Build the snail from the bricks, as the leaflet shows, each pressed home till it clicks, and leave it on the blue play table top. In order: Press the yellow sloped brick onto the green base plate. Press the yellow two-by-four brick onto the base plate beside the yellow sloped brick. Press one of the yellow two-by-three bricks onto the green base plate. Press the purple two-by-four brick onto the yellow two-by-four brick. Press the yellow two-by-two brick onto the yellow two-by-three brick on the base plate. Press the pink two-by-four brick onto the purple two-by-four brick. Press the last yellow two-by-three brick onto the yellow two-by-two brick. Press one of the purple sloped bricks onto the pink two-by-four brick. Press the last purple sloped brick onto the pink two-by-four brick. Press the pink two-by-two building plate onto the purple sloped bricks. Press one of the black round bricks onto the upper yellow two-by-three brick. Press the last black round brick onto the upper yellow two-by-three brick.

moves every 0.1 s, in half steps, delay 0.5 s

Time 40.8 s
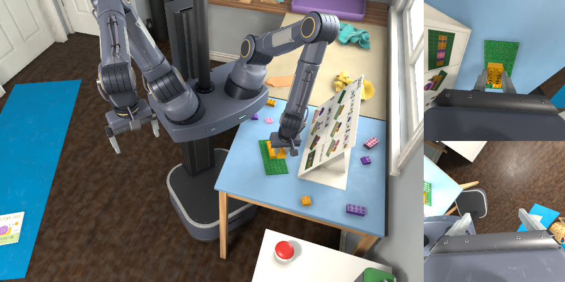C549 R442678406500600500414500450110e425607481 L564763461499598518400500494031e579633479

L501506502
L501504502
hold
hold
hold
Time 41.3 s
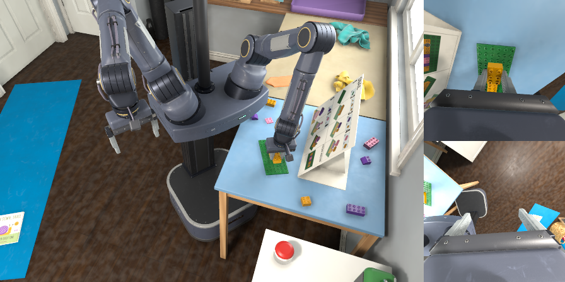C549 R442678406500600500414500450110e425607481 L561768460498598517400500492031e577637474

hold
hold
L502500503
hold
hold
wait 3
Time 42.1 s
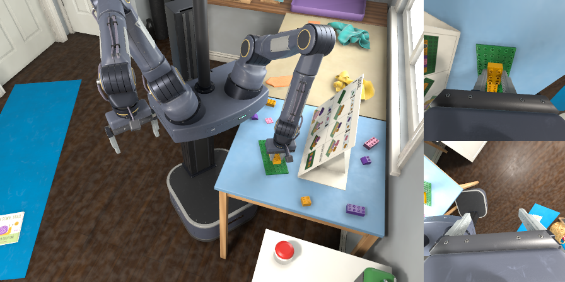C549 R442678406500600500414500450110e425607481 L561769460498599517400500492031e577638473

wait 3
L499512503
L499524505
L499526505
L499518505
L500512504
L501506502
L501506502
L499506503
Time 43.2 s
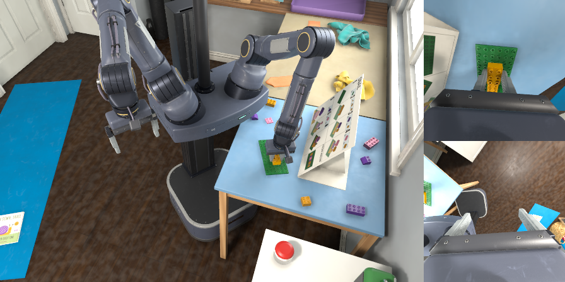C549 R442678406500600500414500450110e425607481 L561772461498598517400500492031e577640472

L499508503
L499510503
L499516503
L499520503
L499516503
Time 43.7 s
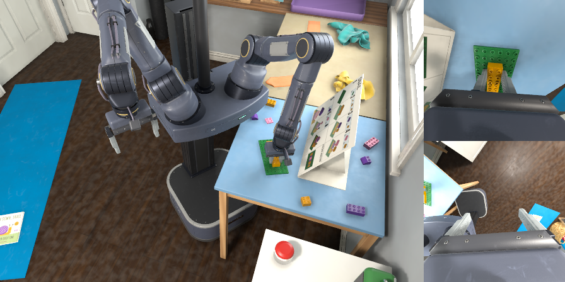C549 R442678406500600500414500450110e425607481 L561776461498599517400500492031e576643469

hold
hold
L499510503
L499504503500500500515
L499502503
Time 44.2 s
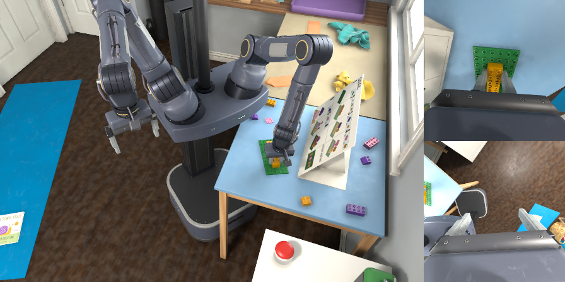C549 R442678406500600500414500450110e425607481 L561777461499598517400500492031e576644469

hold
hold
hold
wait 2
L501488502
L501476502
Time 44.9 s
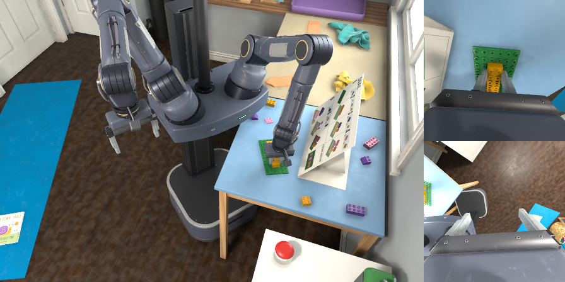C549 R442678406500600500414500450110e425607481 L561777461499598517400500492037e576644469

L499462503
L501454497500504500500
L512452472503520501500
L524460447504538500510
L539468420506556499500
L548480407511568498500
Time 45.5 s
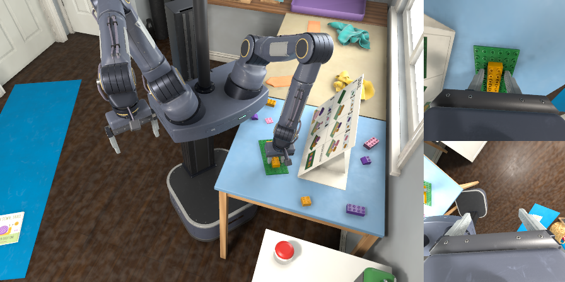C549 R442678406500600500414500450110e425607481 L561775461499598517400500492046e576642470

L559488403511572496500
L564494412509566495500
L564498426506558494500
L561502442506548494500
L547504457504536495500
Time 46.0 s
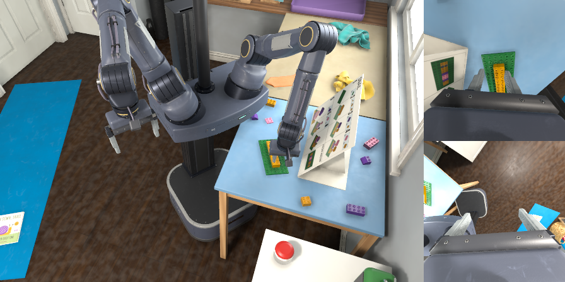C549 R442678406500600500414500450110e425607481 L566764451504598520401500517049e579638475

L533502469501526497500
L517500486499514498500
hold
hold
hold
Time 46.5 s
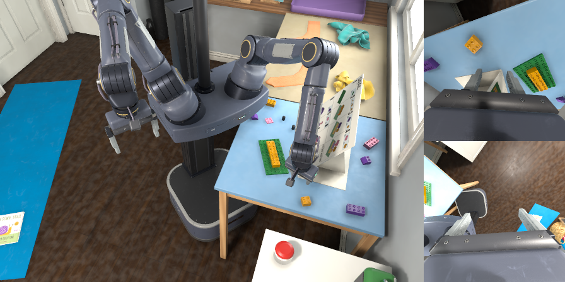C549 R442678406500600500414500450110e425607481 L582762429520596522426500567056e581649469

L499500503500500500500
L499502505503500501500
L494506510504502502500e480498489
L492508514504502502500e458488483
L493506511504500502500e443484478
Le439486478
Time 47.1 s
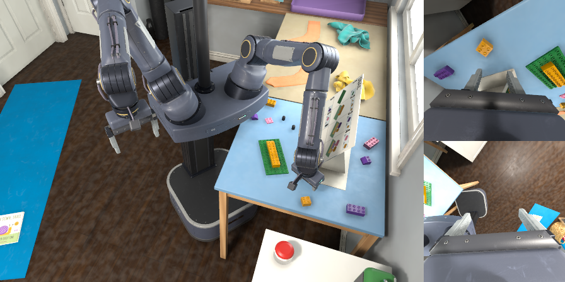C549 R442678406500600500414500450110e425607481 L586763424523595520435500576056e582651468

L503496498499500498500e436486482
L508490493496500498500e444488486
L508488491495498499500e456490491
L506490494495498499500e471494494
L502496499e489498497
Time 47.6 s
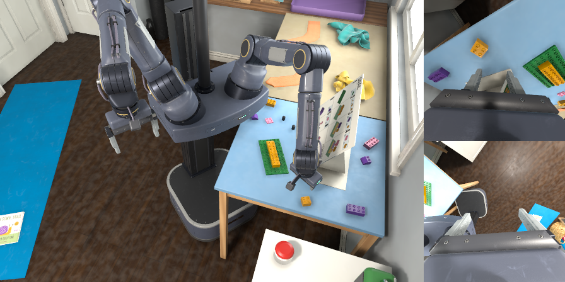C549 R442678406500600500414500450110e425607481 L585765427522595523435496576056e574650465

hold
hold
hold
L519500489501512497500
L539504475502524496500
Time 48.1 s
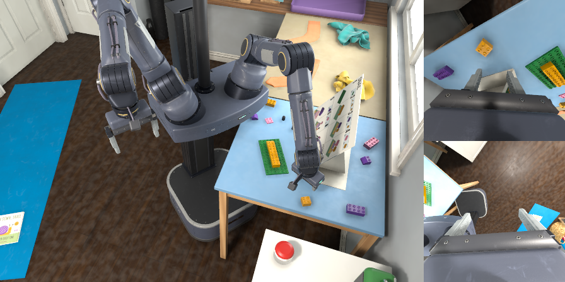C549 R442678406500600500414500450110e425607481 L586763425523595520435500576056e561647461

L559506461502538496500
L572508453501546495500
L589510446501556495500
L599512447500562496500
L601512455499562498500
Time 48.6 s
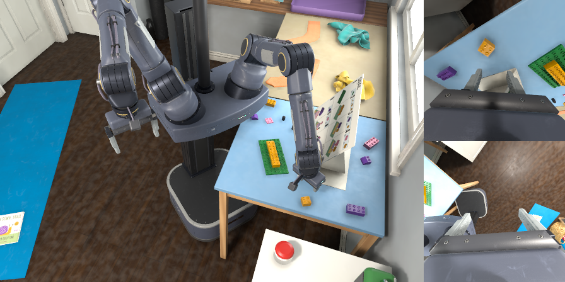C549 R442678406500600500414500450110e425606481 L589763423525595519439500579056e561647461

L594512466500558500500
L582512478498550501500
L570512485498542501500
L551508492498532501500
L536506495498524501500
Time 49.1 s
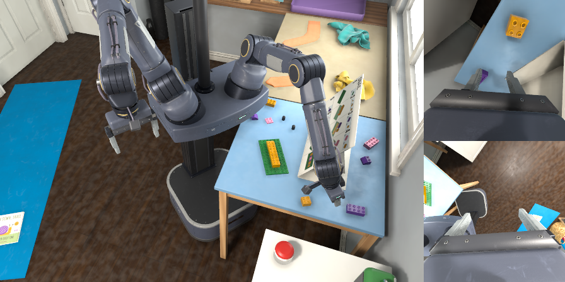C549 R442678406500600500414500450110e425606481 L611766409535594507483500598056e571657460

L520502498
L507500500499504498500
hold
hold
L498512501498502501500
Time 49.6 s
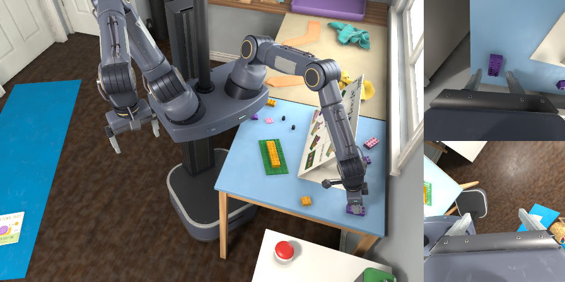C549 R442678406500600500414500450110e425606481 L629769404534594493522499598056e586665465

L498526501498504501500
L499530503
L499526503
L499520503500500500500
L499514503500500500460
